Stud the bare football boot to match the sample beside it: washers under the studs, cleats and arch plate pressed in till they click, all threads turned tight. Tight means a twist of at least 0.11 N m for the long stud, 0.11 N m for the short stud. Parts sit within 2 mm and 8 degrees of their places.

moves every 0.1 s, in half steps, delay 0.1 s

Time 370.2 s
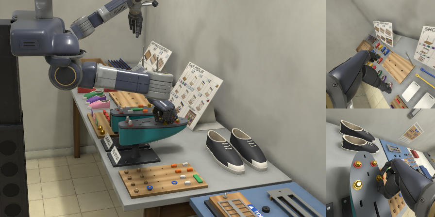C520 R513652624506600499591494459004t513533606i520560608m507545563r490543556l478542551e503590561 L474582771500600500499500400096t515512623i521394624m504394625r487393622l472396602e409571724

R500500500499528502500
hold
hold
Rt508513493i501488493
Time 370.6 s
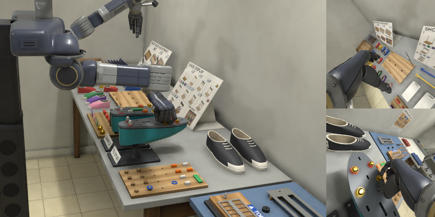C520 R513652624505600497581495441004t513533606i520560608m507545563r490543556l478542551e502587567 L474582771500600499499499400096t515512623i521394624m504394625r487393622l472396602e409571724

Rt502503499i500497499e499490509
Rt500499500i500501500
Rt500497501i501503500
Rt500496500i500504500
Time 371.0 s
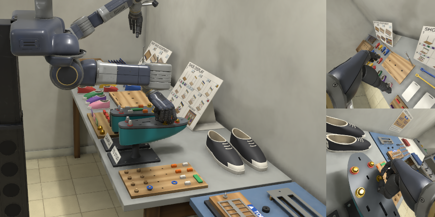C520 R513652624505600497580494441005t512533607i519560609m507545563r490543556l478542551e502585567 L474582771500600499499499400096t515512623i521394624m504394625r487393622l472396602e409571724

Rt500495500i500504500
hold
Rt502499500i499502500m500499503r500498502l500499502
Rt504501500m500498507r500499504e499494504
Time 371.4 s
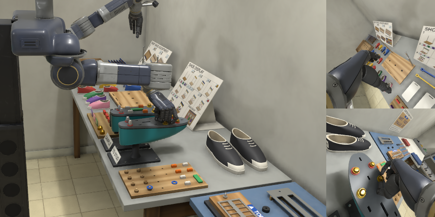C520 R514652625505600497580495440013t512527607i519565609m507545563r490543556l478542551e502585568 L474583771499600499499499400096t515512623i521394624m504394625r487393622l472396602e409571724

Ri499501499m500498507r500498507l501498506
R498492496t503501499i499500499m500499507l500499503e500480503
R499478494m500500505r500500504l501497504e499460504 Le504502498
R500466493500494500500t501500500r500500502l501499503e500450497
